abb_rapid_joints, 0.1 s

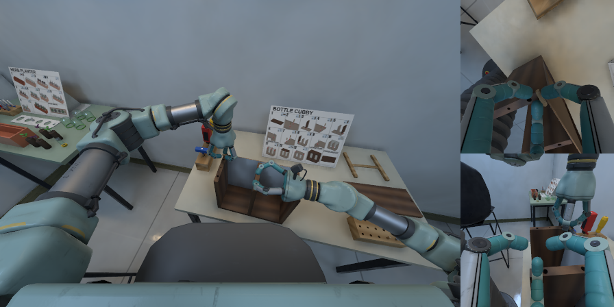R joints 17 60 -43 133 -85 21 -113, 369 -80 296, 32 93 -15, 79 -35 -50, 30, tips 0 -23 133, 20 11 133, -20 12 133. L joints 81 15 -83 90 -138 116 22, 506 25 246, 0 0 -100, 97 -23 0, 16, tips 0 15 133, 14 -8 132, -14 -8 133. Torso joints 435. Base. Head 0 49. Camera 104 -2 728, 66 0 -75, 0 -100 0
T_ROB_R: MoveAbsJ [16.7,59.6,-43.3,132.9,-85.3,21.3,-113.0], vmax, fine, tool0;
T_ROB_R: g_MoveTo 29.9;
T_ROB_R: Set_thumb [0.0,-23.2,132.9];
T_ROB_R: Set_index [19.6,11.4,132.8];
T_ROB_R: Set_middle [-19.9,11.5,132.6];
T_ROB_L: MoveAbsJ [80.9,15.3,-82.9,90.0,-137.7,116.2,21.8], vmax, fine, tool0;
T_ROB_L: g_MoveTo 15.8;
T_ROB_L: Set_thumb [0.0,15.3,132.9];
T_ROB_L: Set_index [14.2,-8.2,132.4];
T_ROB_L: Set_middle [-13.9,-8.1,132.6];
Set_torso [435.5];
Set_base [0.0,0.0,0.0];
Set_head [0.1,48.8];

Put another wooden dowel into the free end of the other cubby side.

T_ROB_R: g_MoveTo 29.5;
T_ROB_R: Set_thumb [0.0,-22.9,132.9];
T_ROB_R: Set_index [19.4,11.3,132.5];
T_ROB_R: Set_middle [-19.4,11.9,132.8];
T_ROB_L: g_MoveTo 8.0;
T_ROB_L: Set_thumb [0.0,11.3,132.9];
T_ROB_L: Set_index [10.2,-6.2,132.4];
T_ROB_L: Set_middle [-9.9,-5.1,132.6];
